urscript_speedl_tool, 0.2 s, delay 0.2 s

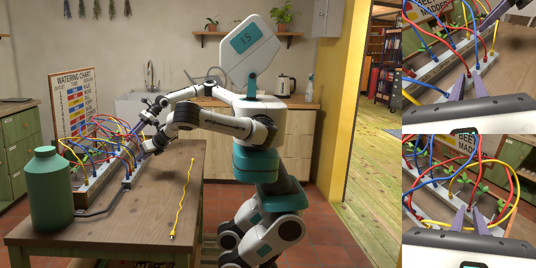R -374 477 1620, -64 69 -33, -46 -1 89, 24. L -275 514 1409, -57 63 54, 69 0 73, 24. Base. Camera 570, 0 27 96, 100 -1 0

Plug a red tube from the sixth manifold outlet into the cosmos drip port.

speedl(in_tool([0.055, 0.001, -0.128, -0.01, -0.18, -0.13]), a=5) # right
rq_move(207) # right
speedl(in_tool([0.019, -0.001, -0.087, -0.01, -0.16, 0.08]), a=5) # left
rq_move(207) # left
set_base([0.000, 0.000, 0.00])
